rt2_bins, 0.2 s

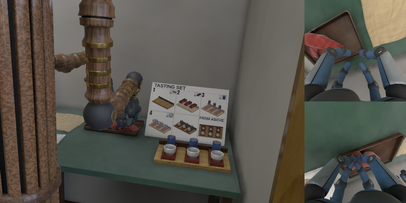R 603 -208 64, 31 21 -93, 81 45 37, 0, tips 0 -9 179, 13 3 179, -4 10 178, -13 -1 180. L 753 -21 125, 0 0 -100, -35 94 0, 44, tips 0 31 179, 31 0 179, 0 -32 179, -32 0 179. Base. Camera -776 -558 617, 95 14 -28, 17 -98 6

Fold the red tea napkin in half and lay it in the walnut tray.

0 128 128 128 128 128 128 255 128 128 128 128 128 128 128 128 128 128 128 128 128 125 126 127 127 121 211 128 123 126 121 128 126 128 134 125 135 128 126 128 128 128
